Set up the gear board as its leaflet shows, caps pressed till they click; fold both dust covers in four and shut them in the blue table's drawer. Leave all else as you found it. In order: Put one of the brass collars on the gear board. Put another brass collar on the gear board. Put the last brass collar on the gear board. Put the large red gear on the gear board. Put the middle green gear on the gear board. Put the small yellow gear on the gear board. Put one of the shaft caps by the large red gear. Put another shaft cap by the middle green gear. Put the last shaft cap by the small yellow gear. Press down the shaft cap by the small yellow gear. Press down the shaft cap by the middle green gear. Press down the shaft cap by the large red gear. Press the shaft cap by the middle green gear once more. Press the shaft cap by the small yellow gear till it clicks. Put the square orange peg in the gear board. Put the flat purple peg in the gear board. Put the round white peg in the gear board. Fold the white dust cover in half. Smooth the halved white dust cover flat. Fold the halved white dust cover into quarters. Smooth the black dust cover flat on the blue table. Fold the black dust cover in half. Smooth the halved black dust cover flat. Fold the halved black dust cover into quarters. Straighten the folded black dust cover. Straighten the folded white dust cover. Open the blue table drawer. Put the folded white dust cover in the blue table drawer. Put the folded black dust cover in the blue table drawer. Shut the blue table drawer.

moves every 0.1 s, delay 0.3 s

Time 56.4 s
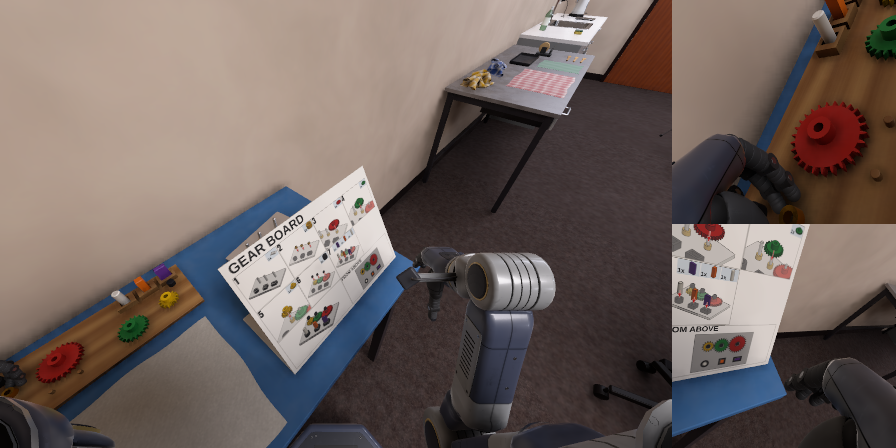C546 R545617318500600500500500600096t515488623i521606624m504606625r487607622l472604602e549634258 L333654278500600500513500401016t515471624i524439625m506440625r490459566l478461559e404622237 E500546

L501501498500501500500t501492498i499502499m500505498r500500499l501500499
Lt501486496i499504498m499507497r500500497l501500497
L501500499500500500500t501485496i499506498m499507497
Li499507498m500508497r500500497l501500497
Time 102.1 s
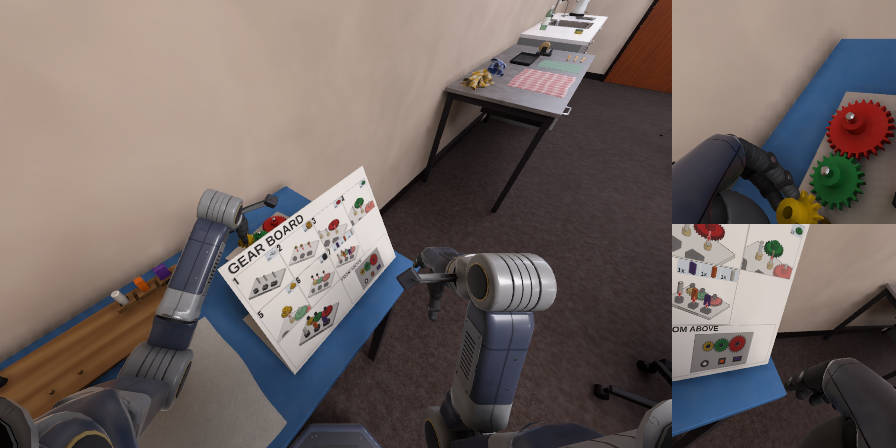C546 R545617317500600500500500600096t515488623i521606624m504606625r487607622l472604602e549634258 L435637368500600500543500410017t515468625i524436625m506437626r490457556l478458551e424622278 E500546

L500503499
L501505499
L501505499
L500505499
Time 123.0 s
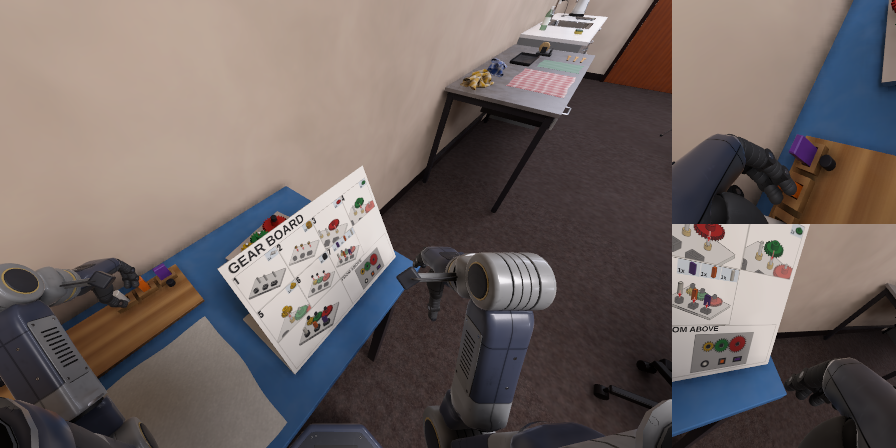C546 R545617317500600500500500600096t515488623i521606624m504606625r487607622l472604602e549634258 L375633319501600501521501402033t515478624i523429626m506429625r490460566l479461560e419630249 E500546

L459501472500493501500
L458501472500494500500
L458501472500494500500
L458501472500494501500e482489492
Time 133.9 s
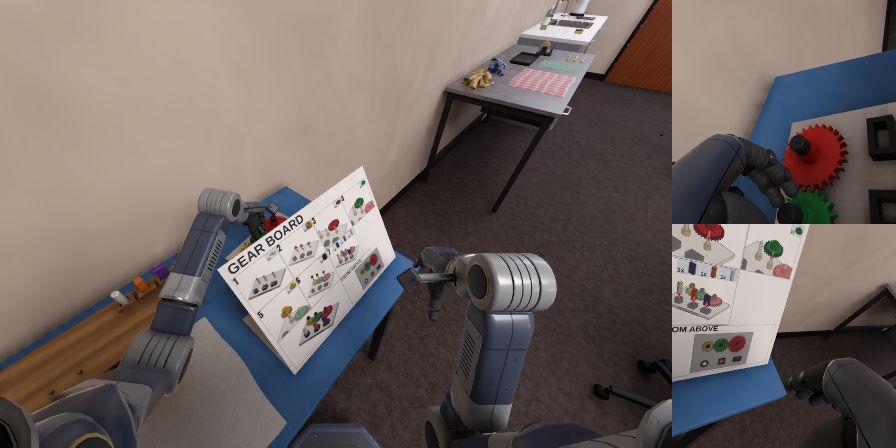C546 R545617317500600500500500600096t515488623i521606624m504606625r487607622l472604602e549634258 L441643379500600500503500400026t515473624i524433625m507433625r490460565l479461559e424619282 E500546

L501498499
L501493499
L499486498
L492479491500501500500
L485477482500503501500
L478484476500508502500
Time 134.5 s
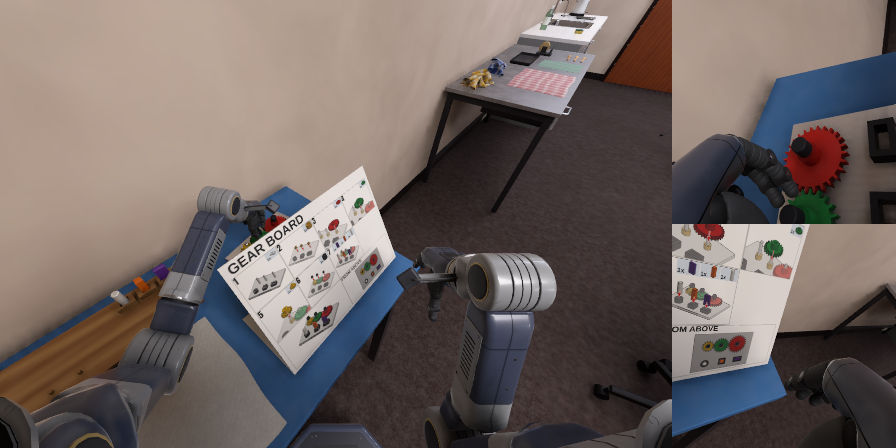C546 R545617317500600500500500600096t515488623i521606624m504606625r487607622l472604602e549634258 L441640379500600500503500400026t515473624i524433625m507433625r490460566l479461560e424618283 E500546

L474492474500514502500
L474496476500516502500
L476498479500516503500e486502484
L478499481501516503500
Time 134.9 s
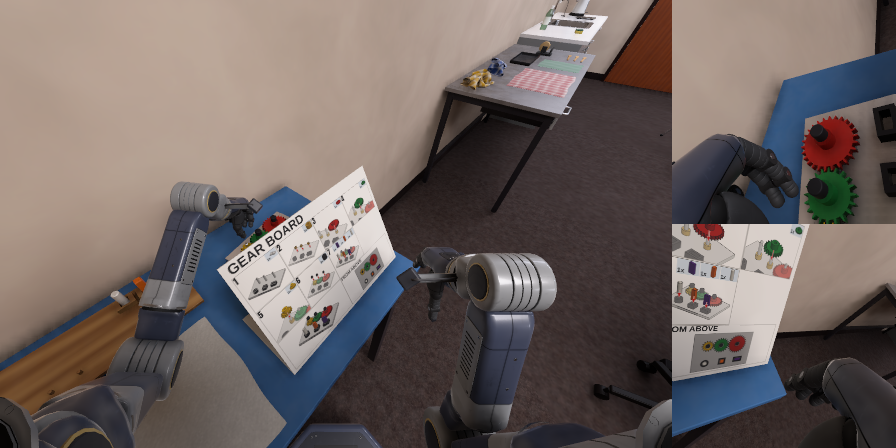C546 R545617317500600500500500600096t515488623i521606624m504606625r487607622l472604602e549634258 L432633370498600501491501400026t515473624i524432625m507433625r490460566l479461560e420620277 E500546

L479499481501516503500
L479499481501516503500
L478499482500516503500
L477499482500516503500
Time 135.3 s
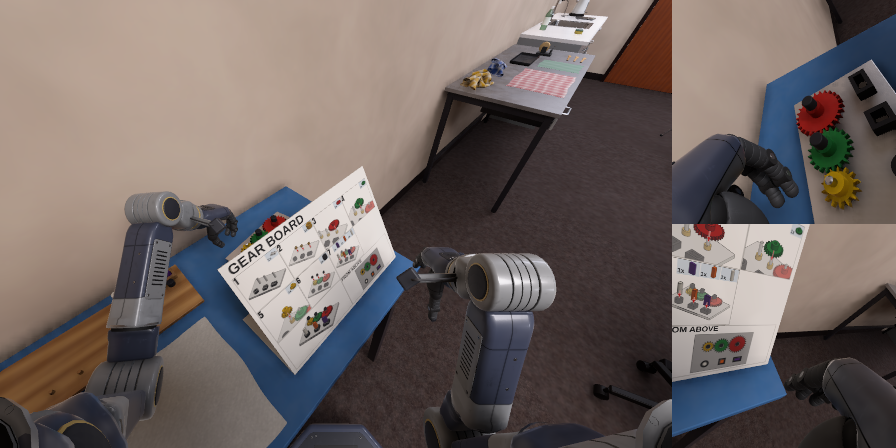C546 R545617317500600500500500600096t515488623i521606624m504606625r487607622l472604602e549634258 L422633362493600503467501406026t515473624i524432625m507433625r490460566l479461560e415621271 E500546

L476499481501516503500
L474500480502516503500
L473500481502516503500
L473501482502516503500
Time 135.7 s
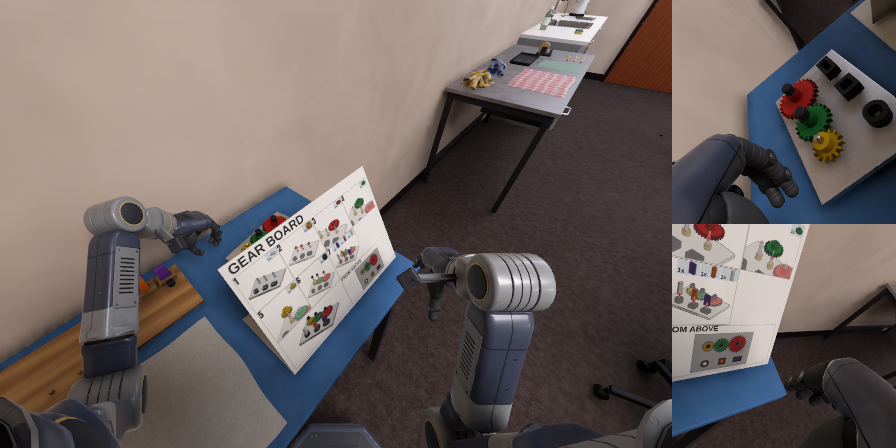C546 R545617317500600500500500600096t515488623i521606624m504606625r487607622l472604602e549634258 L411633354490599507445500416026t515473624i524432625m507433625r490460566l479461560e411621266 E500546

L472503483503515503500
L471505483503515503500
L471509483503515503500
L475519488502511502500
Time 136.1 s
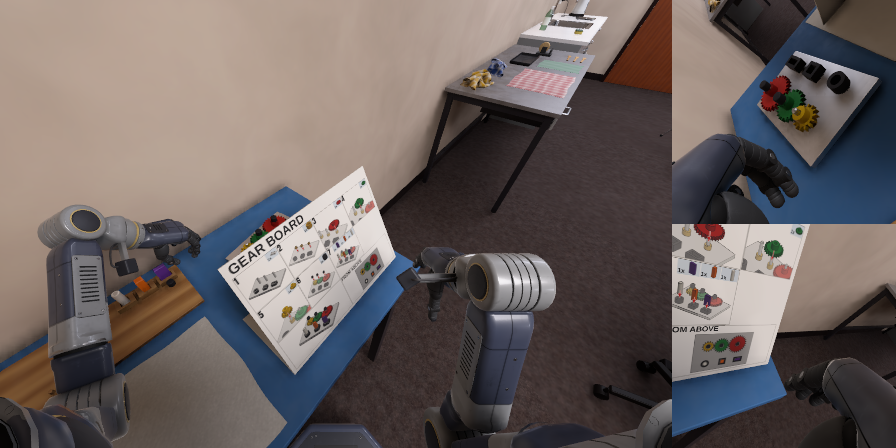C546 R545617317500600500500500600096t515488623i521606624m504606625r487607622l472604602e549634258 L399634347488598513427500432026t515473624i524432625m507433625r490460566l479461560e406620262 E500546

L481528493501506501500
L490526496
L497518498
L500508499
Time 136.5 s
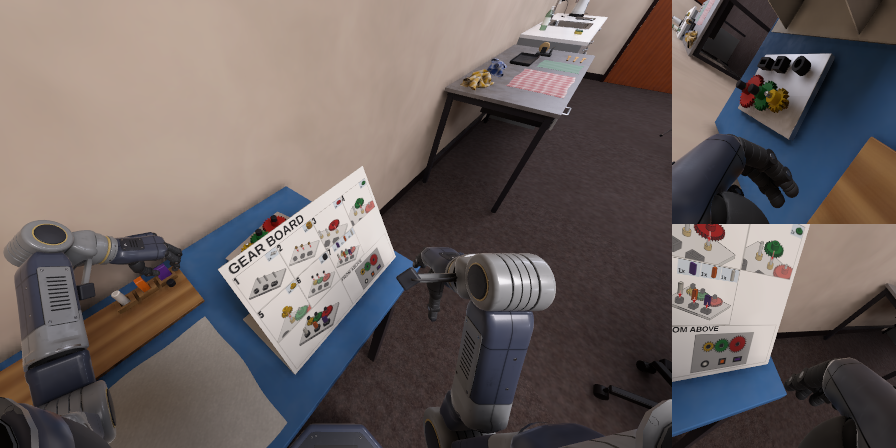C546 R545617317500600500500500600096t515488623i521606624m504606625r487607622l472604602e550634258 L388642342488598519417500445026t515473624i524432625m507433625r490460566l479461560e404619260 E500546

hold
hold
L501500500
L501502500
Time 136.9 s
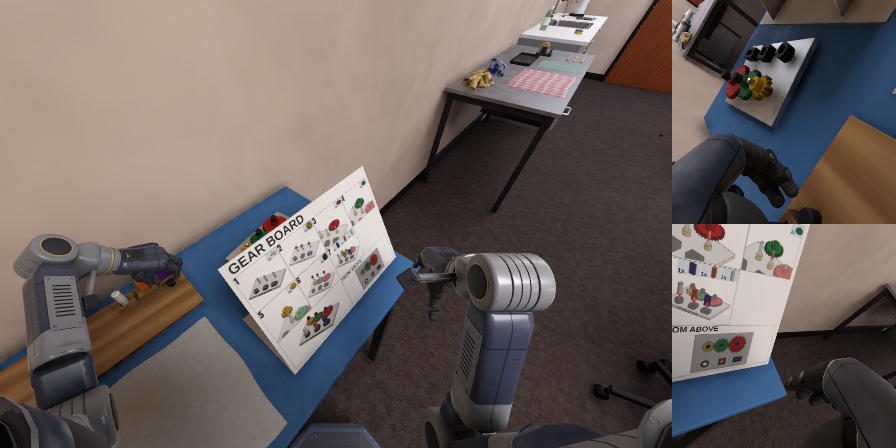C546 R545617317500600500500500600096t515488623i521606624m504606625r487607622l472604602e549634258 L386647342488598519416500445026t515473624i524432625m507433625r490460566l479461560e405620259 E500546

L502505500
L502508499
L501509499e500501497
L501508499
L500506499
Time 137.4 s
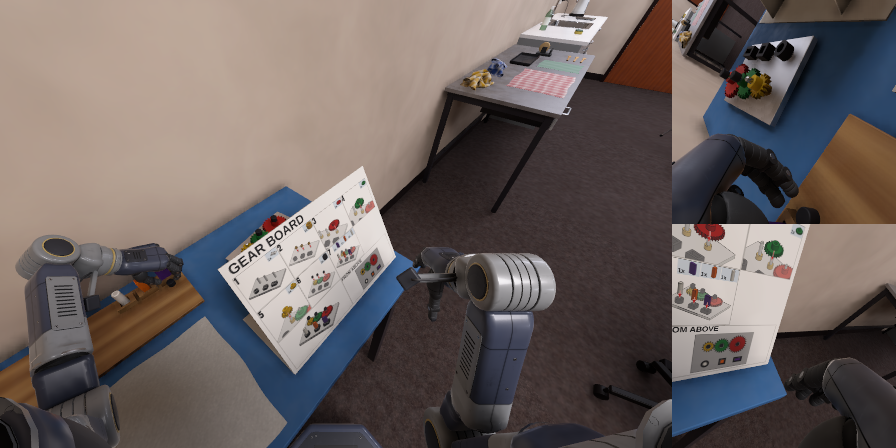C546 R545617317500600500500500600096t515488623i521606624m504606625r487607622l472604602e549634258 L387649342488598518417500445026t515473624i524432625m507433625r490460566l479461560e406621259 E500546

L500507500500501500500
L500507500t501501501
Lt501502501
L500507501500500499500
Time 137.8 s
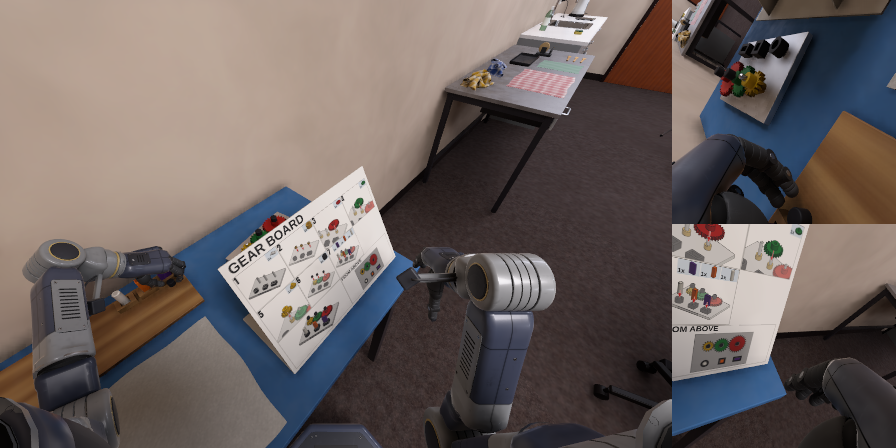C546 R545617318500600500500500600096t515488623i521606624m504606625r487607622l472604602e549634259 L386651342487597519416500445025t514473624i524432625m507433625r490460566l479461560e405621259 E500546

hold
L500507500t501502501
L500505500
L500502500
L500499500
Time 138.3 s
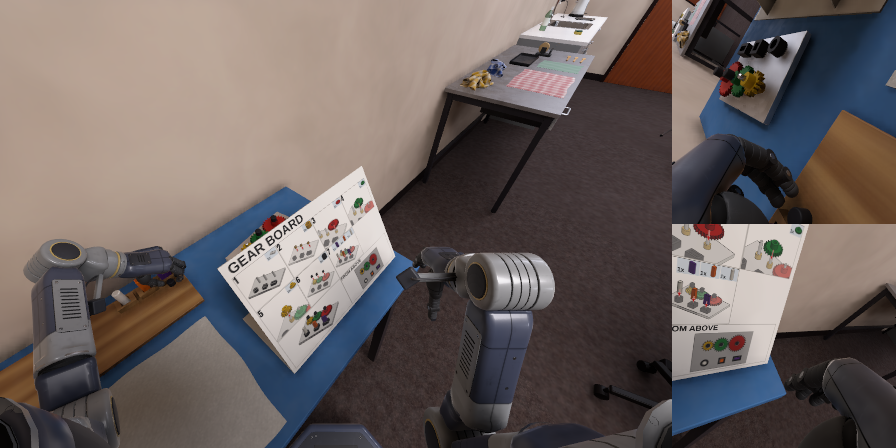C546 R545617318500600500500500600096t515488623i521606624m504606625r487607622l472604602e549634259 L386651343486597519416499445025t515473624i524432625m507433625r490460566l479461560e405621259 E500546

L500497500t501502501
L500497499
hold
hold
